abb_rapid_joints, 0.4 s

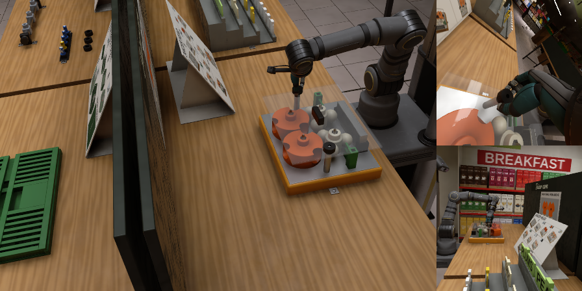R joints 90 -25 94 95 -8 102 118, 369 39 141, 1 0 -100, -45 -89 0, 29, tips 13 20 104, 18 63 105, 2 60 106. Torso joints 393. Base. Camera 757 1114 949, -9 -74 -67, -98 19 -8
MoveAbsJ [89.5,-24.5,94.3,94.6,-7.7,101.8,117.7], vmax, fine, tool0;
g_MoveTo 29.0;
Set_thumb [12.6,20.0,104.3];
Set_index [18.0,62.8,105.4];
Set_middle [2.5,60.4,106.4];
Set_torso [392.8];
Set_base [0.0,0.0,0.0];

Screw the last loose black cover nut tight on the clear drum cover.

MoveAbsJ [44.5,-26.3,56.1,113.4,-15.3,75.1,82.6], vmax, fine, tool0;
g_MoveTo 40.0;
Set_thumb [12.6,13.9,104.3];
Set_index [18.0,65.8,105.4];
Set_middle [3.5,66.8,105.3];
Set_base [0.0,-0.2,0.0];
